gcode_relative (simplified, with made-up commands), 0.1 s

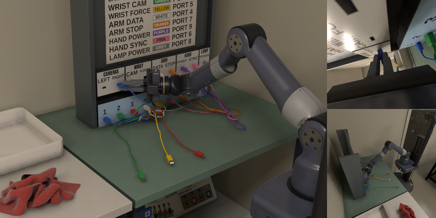R 760 172 150, 60 80 -1, -1 -1 -100, 11. Base. Camera -599 1120 795, 71 -58 -40, -63 -78 2

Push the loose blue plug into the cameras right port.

G91 G1 X3.1 Y-0.7 Z0.0 A0.0 B0.0 C0.0 S0.0
